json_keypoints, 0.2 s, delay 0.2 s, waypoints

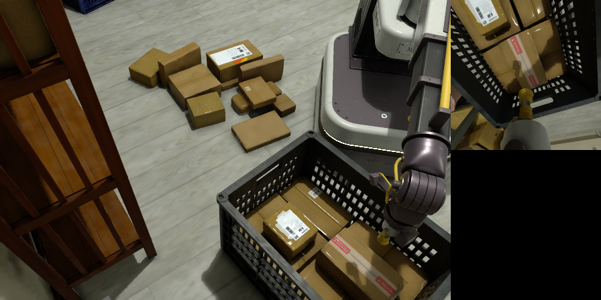R 725 -127 379, 0 0 -100, -65 76 0, 40. Camera 1126 -390 1117, -61 -13 -78, -20 98 -1
{"arm": {"points": [724.7, -127.0, 498.6, 744.5, -150.0, 378.7, 705.2, -104.7, 378.6]}}

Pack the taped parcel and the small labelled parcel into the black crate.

{"arm": {"points": [725.0, -127.0, 501.5, 744.3, -150.2, 381.6, 705.7, -104.3, 381.5]}}
